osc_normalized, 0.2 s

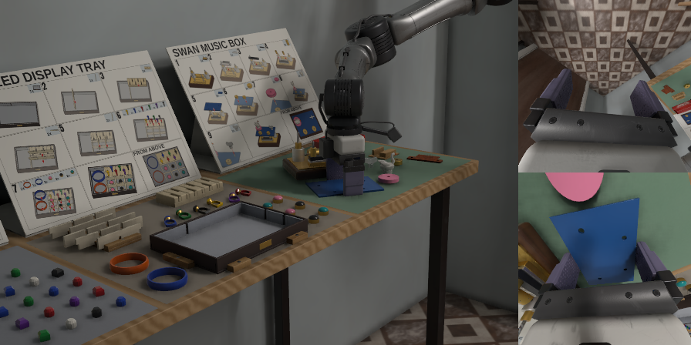R 537 -588 12, 0 0 -100, 93 36 0, 91. L 497 -48 232, 0 0 -100, 0 -100 0, 94. Base. Camera 1998 -544 479, -95 -14 -29, -14 99 -3

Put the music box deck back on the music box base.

[0.000, 0.000, 0.000, 0.000, 0.000, 0.000, -0.68, 0.000, 0.000, 0.000, 0.000, 0.000, 0.000, -1.00, 0.000, 0.000, 0.000]
